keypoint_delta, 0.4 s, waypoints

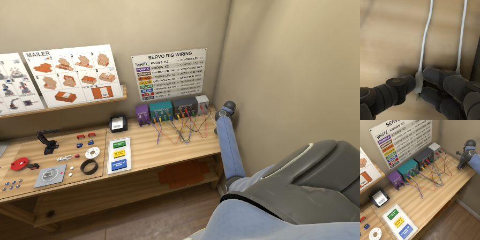R 309 922 773, -1 100 0, 95 1 30, 7, tips 0 -17 176, 15 13 178, -15 12 177. Base. Head -34 45. Camera 944, 0 71 71, 100 0 0

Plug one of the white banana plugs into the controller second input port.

R497467486509500504494499504t500511496i500492497m500492497 B500500500 E501500
